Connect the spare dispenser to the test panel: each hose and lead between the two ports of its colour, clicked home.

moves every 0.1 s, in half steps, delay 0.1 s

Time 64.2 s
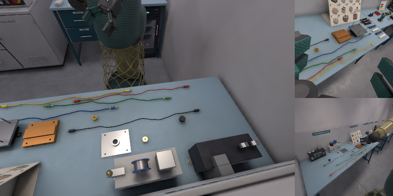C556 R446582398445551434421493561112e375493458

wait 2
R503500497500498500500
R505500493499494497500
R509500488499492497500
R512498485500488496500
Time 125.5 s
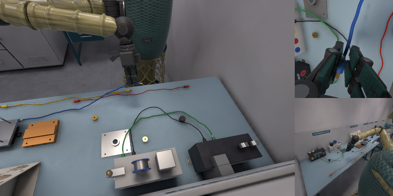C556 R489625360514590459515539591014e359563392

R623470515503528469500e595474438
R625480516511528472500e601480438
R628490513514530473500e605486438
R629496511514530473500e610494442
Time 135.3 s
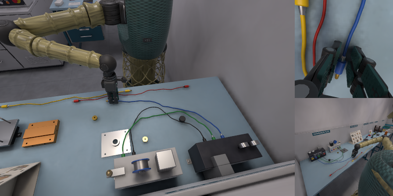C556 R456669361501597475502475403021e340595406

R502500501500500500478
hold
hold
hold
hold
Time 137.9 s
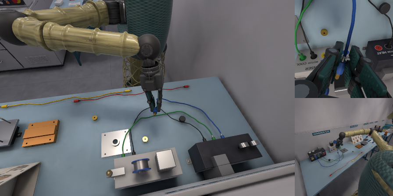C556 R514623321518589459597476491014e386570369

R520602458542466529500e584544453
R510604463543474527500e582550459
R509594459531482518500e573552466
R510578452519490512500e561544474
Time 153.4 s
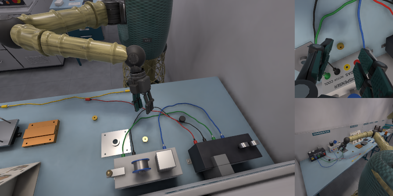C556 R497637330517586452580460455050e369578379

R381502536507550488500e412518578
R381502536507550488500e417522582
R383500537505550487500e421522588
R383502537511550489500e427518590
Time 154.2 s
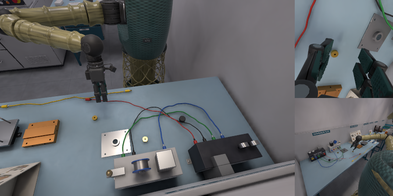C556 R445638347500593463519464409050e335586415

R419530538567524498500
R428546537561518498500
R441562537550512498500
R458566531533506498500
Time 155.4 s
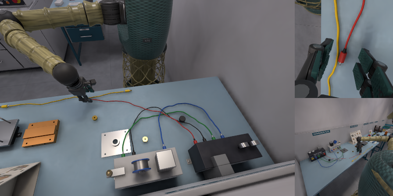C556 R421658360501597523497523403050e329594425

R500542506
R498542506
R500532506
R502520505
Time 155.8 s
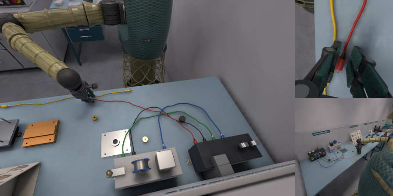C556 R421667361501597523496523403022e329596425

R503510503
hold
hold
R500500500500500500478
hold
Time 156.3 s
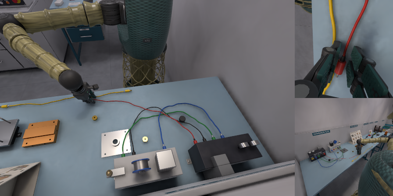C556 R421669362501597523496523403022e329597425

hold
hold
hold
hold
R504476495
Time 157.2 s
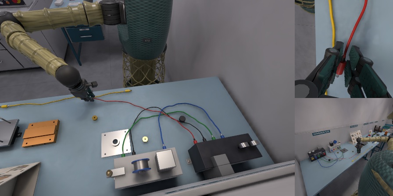C556 R422659358500598518497518402014e329594424

R533414465441482508500e495480513
R533418465439476509500e495484513
R535418464443470510500
R548416458453460512500
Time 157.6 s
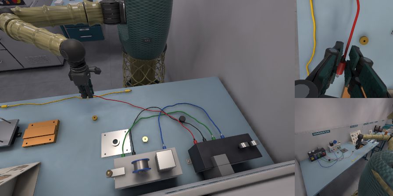C556 R429639351495597478511478403014e329589425

R565414454467452513500
R581422450482448514500
R597436447494448517500e556456416
R608456447498448516500e570458407
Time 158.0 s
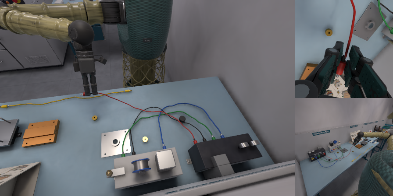C556 R443621341499588452545458422014e334581418

R616472448498448516500e574464408
R619488453496446516500e579472412
R622502457496448516500e577482416
R620516454494448515500e584484421
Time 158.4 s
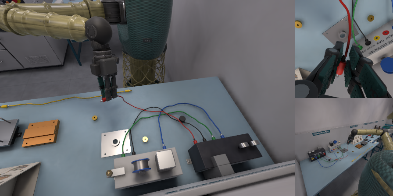C556 R468614329506587452578465447014e351573397

R619526453494448515500e587494424
R614540454497450518500e586504426
R605556455503450520500
R586574456519454522500
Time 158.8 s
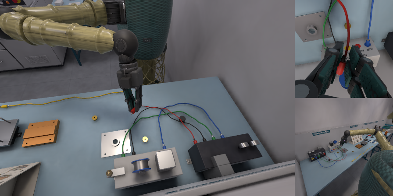C556 R494619319513587453596476483014e371571379

R563590460536460524500e597526437
R535604464546468524500e591542443
R515610465547476522500e581556450
R508600458537484514500e571556459
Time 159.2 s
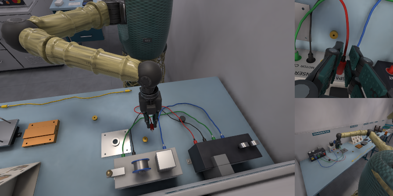C556 R508638310507598480599495510014e392576365

R508584452524492509500e561544470
R509552454511496504500e547530479
R508524462e528514489
R502504477e513508494
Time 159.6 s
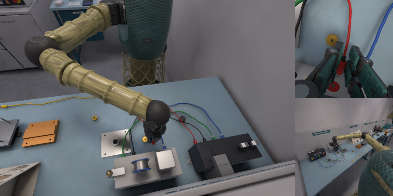C556 R510656300500600501598500518014e406586358

Re503500499
R500500500
hold
hold
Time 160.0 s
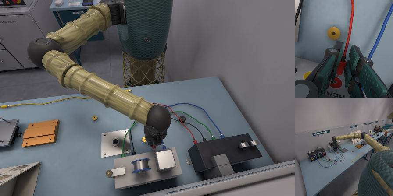C556 R511657297500600501598500518014e407587357

R500498494
R502498488
R503500486
R503500486
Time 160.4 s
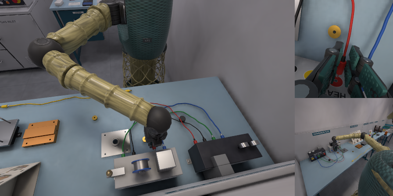C556 R511657295500600501598500518014e408587357

R502500488
R502498488
R505498487e510510495
R505500482
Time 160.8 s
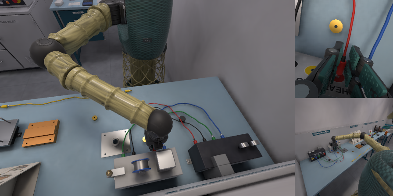C556 R511657293500600501598500518014e410587356

R505500481496500500500
R505500476494500500500
R506500472
R506500474494500498500
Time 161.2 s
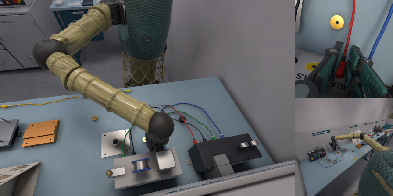C556 R512657290499600501598500518014e412588356

hold
hold
R504500484
R503500493494500498500
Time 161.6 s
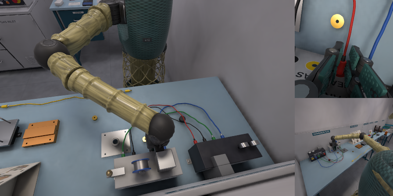C556 R512657290499600502598500518014e413588355

R501500498
R502500501496498499500
R502500501
hold
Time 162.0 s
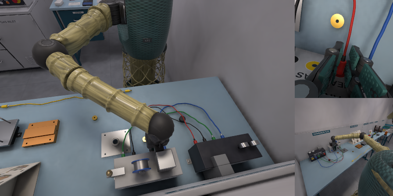C556 R512657290500600500598500518014e412587356

hold
R502500501500500500513
hold
hold
hold
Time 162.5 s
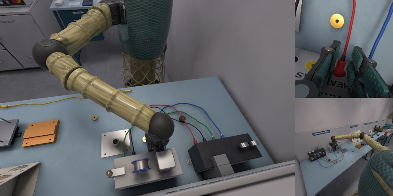C556 R512657290500600501598500518028e412587356

R499490508
R497476520e483494506
R490460537498498499522e468486511
R483448556494496498500e450474519
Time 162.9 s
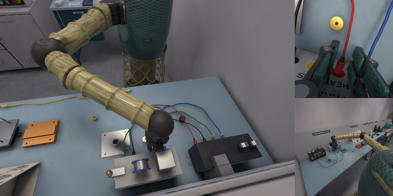C556 R512655292500600500598500518027e410586356

R476446568487490495500e428464530
R469454574475480493500e411466541
R467464575464470493500e402476548
R465474574461462496500e403486551
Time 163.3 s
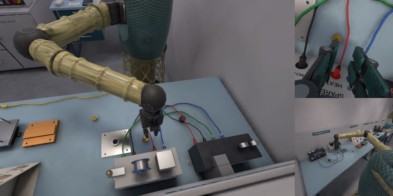C556 R506644306504599489596500526034e395579363

R465480574460456499500e409488553
R465486574460452504500e415494553
R461490579467448513500e425496550
R456494586477446521500e436492548
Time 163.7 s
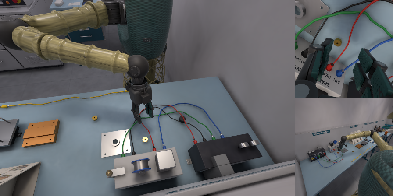C556 R499639323513591460583512554049e375577375

R455496590486446527500e441486548
R452498593493444529500e452484548
R453502589502446533500e458482542
R454506585515448534500e470482533
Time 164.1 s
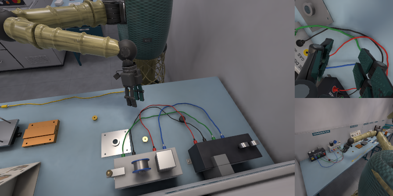C556 R488638343515587453549534580049e361574386

R459508579528452532500e483482523
R464512572540456530500e494486510
R464522572544458525500e493500506
R460532577540460519500e483514511
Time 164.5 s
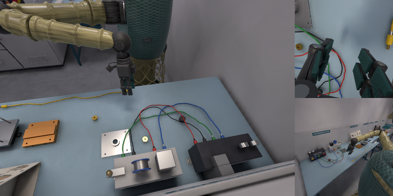C556 R479640361507596473508526596049e356571392

R461546573530466511500
R470562557517478506500
R483564534507490503500
R494550517504496501500e497528497
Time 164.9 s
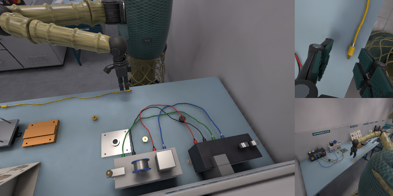C556 R471651376502600495482506598049e352576395

R498532506
hold
hold
hold
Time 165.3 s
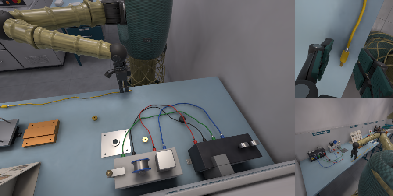C556 R470659378501600496480504598049e351580394

hold
R499516504500502500472
R498532506
R496540505500504500500
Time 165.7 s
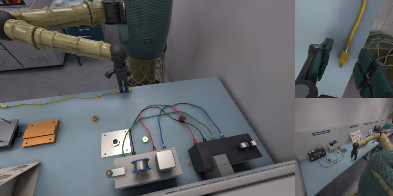C556 R470660378501600496481504598049e351580394

R496540505e501524496
R499534504e500522496
R502524501e502514494
R502512501
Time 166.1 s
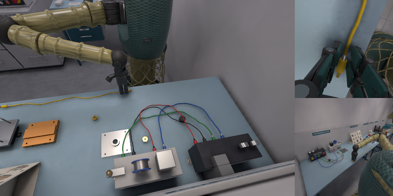C556 R469669379501600496482504598021e351585393

hold
hold
R500498500500500500478
hold
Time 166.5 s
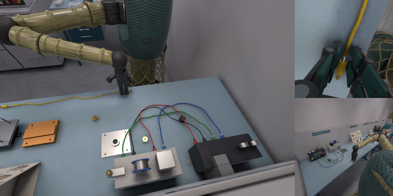C556 R469670379501600496482504598021e352585393

hold
hold
hold
hold
R504476500
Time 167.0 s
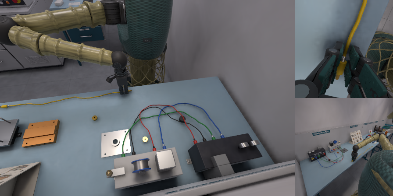C556 R469670379501600496482504598014e351585393

R511450500
R523424496e518462492
R538406489e528452483
R551398483e544440474
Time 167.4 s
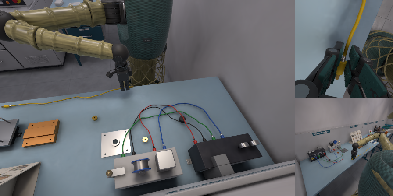C556 R472657378501600496482504598014e353580392

R561396481498502499500e552436471
R567396481491506496500e553436473
R572400479482512491500e550436481
R579410472472516483500e544444487
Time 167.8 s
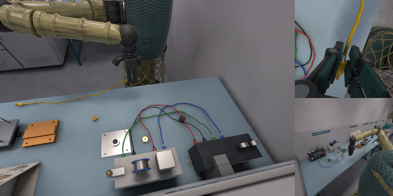C556 R486634374503600491486509599014e363566387

R587420469463522473500e540452490
R594434467462526466500e540462485
R599446465468528462500e549472478
R607460462483532466500e570480463
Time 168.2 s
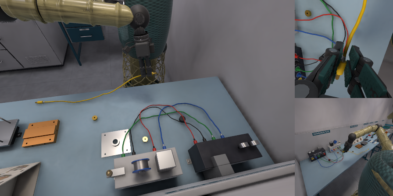C556 R505617367518592465508534594014e374555383

R614474460503534471500e590490449
R621490459510534474500e600496446
R621500459512536475500e604502448
R618506460514536475500e602512451
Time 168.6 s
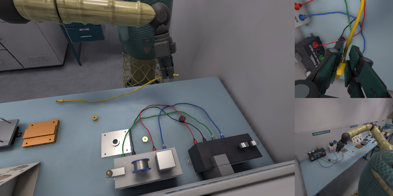C556 R531612359527588460538528588014e392551373

R619510458514536475500e601516455
R619514458514536475500e601522460
R619512458513536477500e602524464
R619514458515534478500e602526468
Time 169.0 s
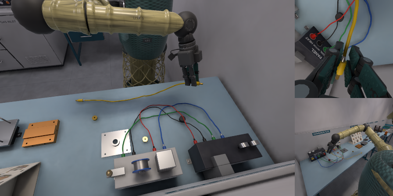C556 R557614350532587462564509576014e416554363

R617514457515536478500e602526475
R615520456515536478500e600534479
R613528456514536480500e602540481
R608544454516536485500e605546484
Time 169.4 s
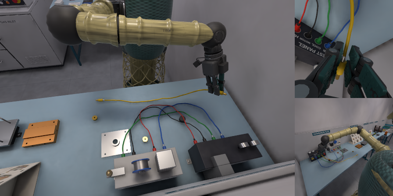C556 R583617340535586464582490556014e439559357

R599558454522534493500e607552490
R577578457531530508500e611556495
R551592462538526523500e613560502
R526602465539520532500e611570506
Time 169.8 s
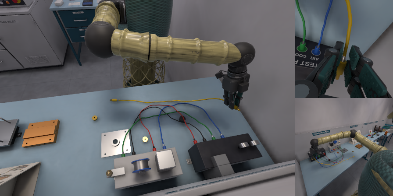C556 R602631331526593475593482531014e464570355

R511606466538516536500e606572513
R506596457528510528500e590566515
R508578452515504516500e572558515
R505550453505502508500e549540512
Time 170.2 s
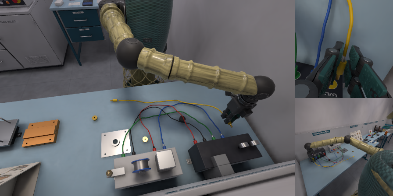C556 R605653322503600499598498519014e486585357

R504524461
R502506477
R501502492
hold
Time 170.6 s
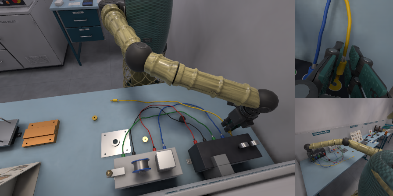C556 R606658315500600500598500518014e494591360

hold
R501500492
R501502485
R502502484
R503500486
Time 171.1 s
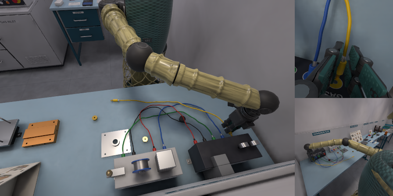C556 R606658313500600500598500518014e495591360

R502498488
R502500490
R501500487
R502500484
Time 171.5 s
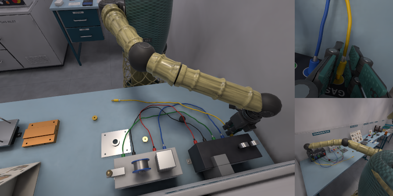C556 R607658311500600500598500518014e497592361

R505500482
R505502482
R505502481496500499500
R506502474e509506504
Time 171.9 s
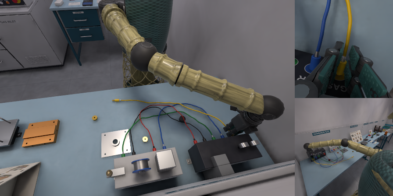C556 R607658308500600501598500518014e500592362

R505502470494498498500e510510502
R504502472
R506502472
hold
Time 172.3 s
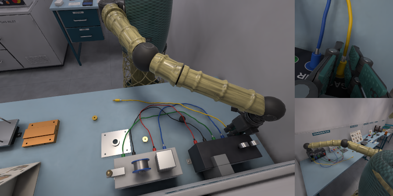C556 R607658307499600500598501518014e502594363

R505502482
R503502493494500498500
R501502496496500499500
R500500500
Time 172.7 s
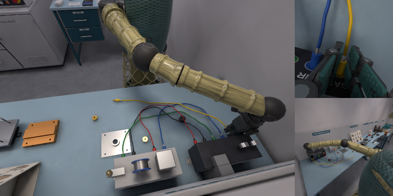C556 R607658307499600501598500518014e501593362

hold
R500500500
R500500500500500500500
hold
hold
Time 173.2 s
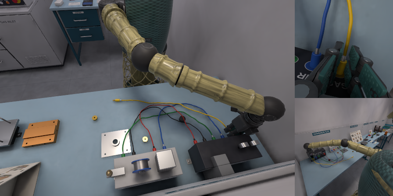C556 R607658307500600500598500518014e500593362

R500500500500500500514
hold
hold
hold
R499496502
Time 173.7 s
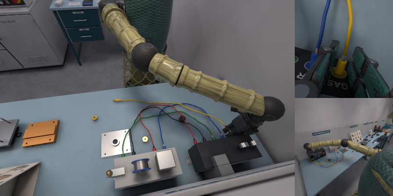C556 R607658307500600500598500518028e500593362

R495480513
R490460526498500499522
R473442541495500496500e433456479
R457436552493502491500e400452470
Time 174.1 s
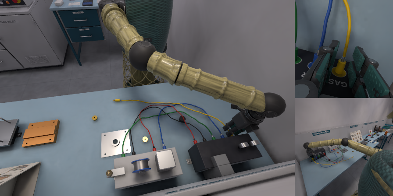C556 R606654310500600499598500518028e497589361

R445442548486508482500e375448469
R443456542478512474500e364454474
R437468540475514471500e360464480
R429474539474518468500e359466489
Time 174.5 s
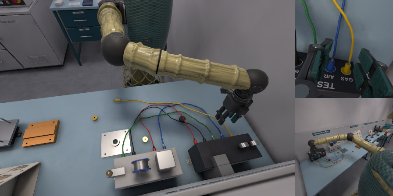C556 R595642320512598486599489513050e471578355

R418482539476524467500e362472496
R410486540481530467500e368482503
R401492541494538472500e377490508
R389496543506542479500e386500512
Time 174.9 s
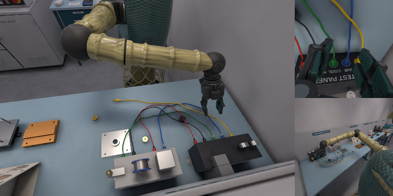C556 R578637329531588464594467500050e441572354

R385500544513544483500e391504516
R383502543516546487500e396506520
R384502541515546489500e399508523
R384502541515546489500e397506529
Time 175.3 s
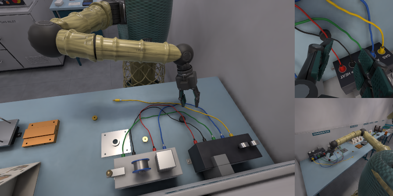C556 R556636338532585459585455471050e415572358

R383502543513546488500e397510533
R383502543513546488500e397512540
R383502543513546488500e401512546
R384502541511544489500e399512551
